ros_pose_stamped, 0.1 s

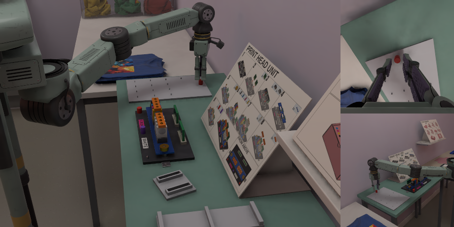R 840 300 53, 0 0 -100, -55 -83 0, 28. Base. Camera 182 -994 644, 33 82 -47, 93 -38 -1
pose: {position: {x: 0.8396, y: 0.3002, z: 0.0533}, orientation: {x: -0.957, y: 0.289, z: 0.000, w: 0.002}}
gripper: {position: 0.0283}
base: {forward: 0.0000, left: 0.0000, turn_left: 0.000}

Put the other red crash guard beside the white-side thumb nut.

pose: {position: {x: 0.8397, y: 0.3004, z: 0.0395}, orientation: {x: -0.957, y: 0.291, z: 0.000, w: 0.002}}
base: {forward: 0.0001, left: 0.0000, turn_left: 0.000}
